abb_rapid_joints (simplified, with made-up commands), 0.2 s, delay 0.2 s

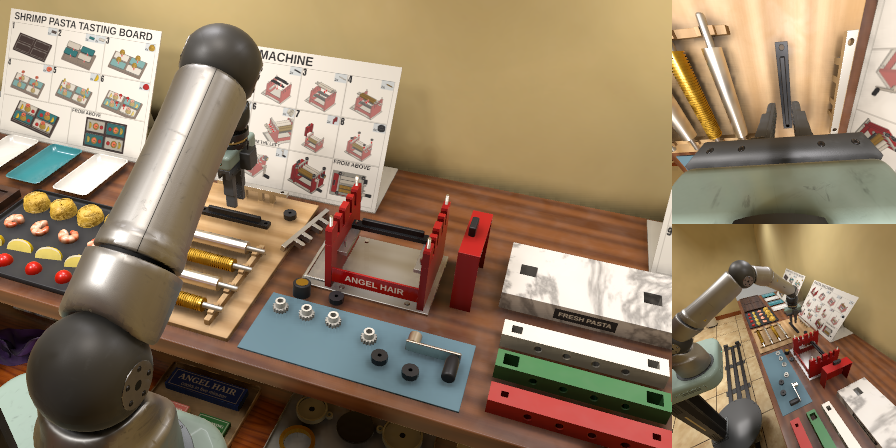R joints 0 56 28 75 -27 56 -58, 646 176 68, 0 0 -100, 100 2 0, 22. Torso joints 589. Base. Camera -286 -372 777, 76 28 -59, 35 -94 2
MoveAbsJ [-0.2,55.5,27.5,75.3,-27.4,55.9,-58.0], v10, fine, tool0;
g_MoveTo 21.8;
Set_torso [589.2];
Set_base [0.0,0.0,0.0];

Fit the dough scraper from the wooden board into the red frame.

MoveAbsJ [-1.3,56.6,27.2,74.0,-27.4,56.0,-57.0], v30, fine, tool0;
Set_base [0.0,0.2,0.0];
